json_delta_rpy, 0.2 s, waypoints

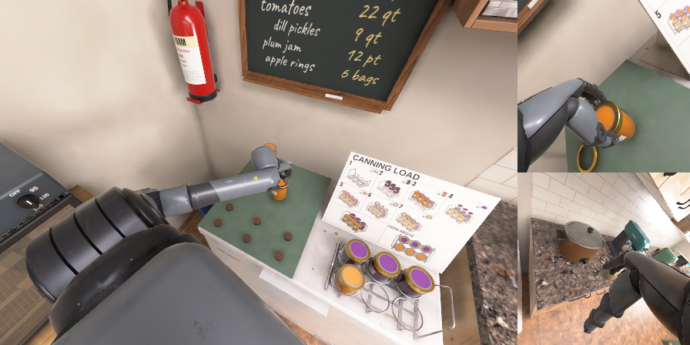R 430 -499 443, 2 -1 -100, 82 -57 2, 96, tips 17 -13 122, 29 106 123, 6 107 125, -18 107 121. L 554 310 114, -1 0 -100, -100 -6 1, 64, tips 17 -7 124, 27 -87 124, 6 -88 124, -14 -43 56. Base. Camera 111 52 740, 50 43 -75, 65 -76 0

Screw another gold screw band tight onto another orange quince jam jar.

{"right": {"position": {"x": -0.8, "y": -1.0, "z": -0.6}, "rotation": {"roll": 0.1, "pitch": 0.0, "yaw": 0.0}}, "left": {"position": {"x": 1.4, "y": -1.5, "z": 2.9}, "rotation": {"roll": 0.7, "pitch": -0.2, "yaw": 23.0}, "grip": 0.52, "thumb": {"thumb_x": 3.2, "thumb_y": -34.9, "thumb_z": -6.0}, "index": {"index_x": -1.0, "index_y": 17.8, "index_z": -0.6}, "middle": {"middle_x": -1.0, "middle_y": 18.0, "middle_z": -3.0}, "ring": {"ring_x": 0.0, "ring_y": 0.0, "ring_z": -0.1}}}
